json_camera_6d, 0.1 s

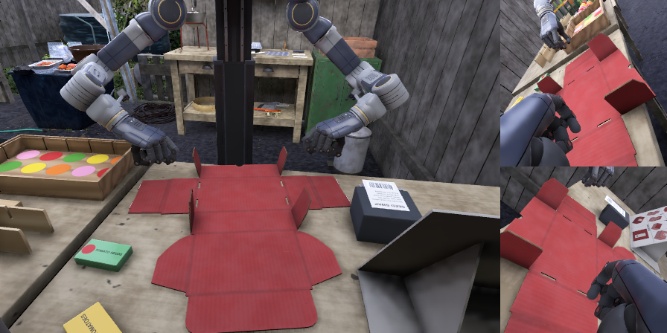R -234 0 730, 12 87 47, 99 -4 -16, 26, tips 16 18 107, 16 75 107, 6 44 74, -10 40 66, -21 39 60. L 191 -28 789, -23 86 45, 95 12 27, 26, tips 16 -18 106, 16 -75 108, 6 -43 75, -10 -40 66, -22 -39 60. Base. Camera 445, 2 -87 -49
{"right": {"position": [-0.234, 0.000, 0.730], "rotation": [0.118, -0.486, 0.866, 0.986, -0.045, -0.159], "gripper": 0.026, "thumb": [0.016, 0.018, 0.107], "index": [0.016, 0.075, 0.107], "middle": [0.006, 0.044, 0.074], "ring": [-0.010, 0.040, 0.066], "little": [-0.021, 0.039, 0.060]}, "left": {"position": [0.191, -0.028, 0.789], "rotation": [-0.183, -0.489, 0.853, 0.955, 0.117, 0.273], "gripper": 0.026, "thumb": [0.016, -0.018, 0.106], "index": [0.016, -0.075, 0.108], "middle": [0.006, -0.043, 0.075], "ring": [-0.010, -0.040, 0.066], "little": [-0.022, -0.039, 0.060]}, "base": [0.000, 0.000, 0.000]}

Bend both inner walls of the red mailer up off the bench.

{"right": {"position": [-0.246, 0.009, 0.717], "rotation": [0.135, -0.485, 0.864, 0.984, -0.036, -0.174], "gripper": 0.026, "thumb": [0.017, 0.018, 0.107], "index": [0.016, 0.075, 0.107], "middle": [0.006, 0.044, 0.075], "ring": [-0.010, 0.040, 0.066], "little": [-0.021, 0.039, 0.060]}, "left": {"position": [0.203, -0.022, 0.780], "rotation": [-0.192, -0.485, 0.853, 0.952, 0.120, 0.282], "gripper": 0.026, "thumb": [0.016, -0.018, 0.106], "index": [0.016, -0.075, 0.108], "middle": [0.007, -0.044, 0.074], "ring": [-0.010, -0.040, 0.067], "little": [-0.021, -0.039, 0.060]}, "base": [0.000, 0.000, 0.000]}
